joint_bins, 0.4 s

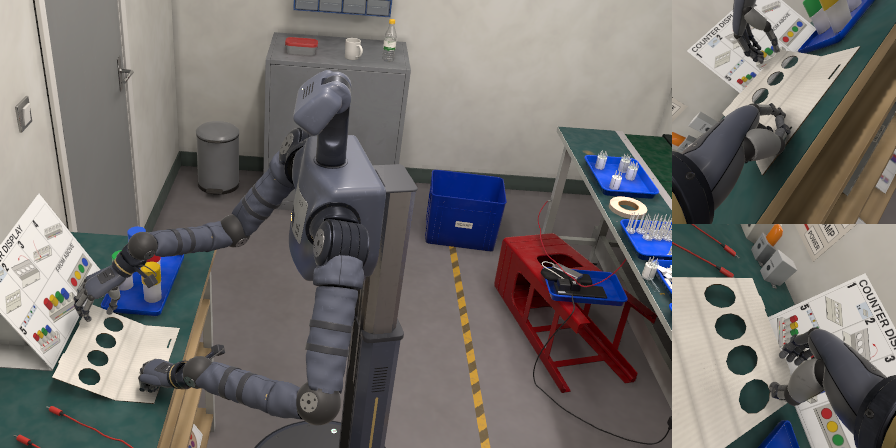R joints 30 12 -34 90 9 -67 9, 621 -86 90, 18 -13 -97, 91 40 11, 43, tips 15 18 124, 21 75 125, 4 77 125, -12 78 122, -27 80 109. L joints 14 40 -47 100 42 -27 -5, 484 116 -6, 20 -20 -96, -69 66 -29, 0, tips 32 -78 94, 28 -106 122, 5 -40 64, -10 -38 59, -22 -37 54. Torso joints 824. Base. Camera 428 1483 1342, -22 -82 -53, -97 22 7

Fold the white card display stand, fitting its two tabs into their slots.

153 129 122 102 145 108 198 125 128 129 128 128 128 128 128 128 128 128 128 128 128 128 128 128 128 128 129 128 127 128 0 128 128 128 129 126 128 128 128 128 128 128 128 128 128 128 127 128 128 128
